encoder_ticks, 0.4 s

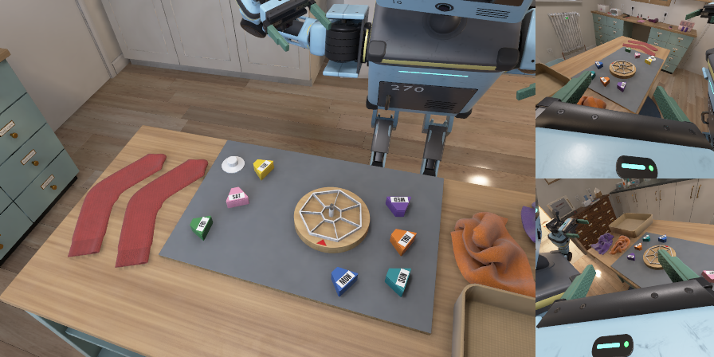R joints 139 118 -50 137 -30 58 -10, 293 -312 1138, 64 71 -30, 72 -69 -11, 110. L joints 72 55 6 137 -74 66 -7, 410 189 1072, 40 -88 -24, -91 -39 -12, 110. Torso joints 274. Base. Camera 1146 -112 1600, -62 -26 -74, -28 96 -9
3625,3393,1480,3606,1701,2705,1929,110,2862,2675,2118,3610,1209,2797,1965,110,274,0,0,2048

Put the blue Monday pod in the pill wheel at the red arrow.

3627,3396,1480,3606,1704,2707,1928,110,2862,2675,2118,3612,1209,2797,1967,110,274,35,15,2094
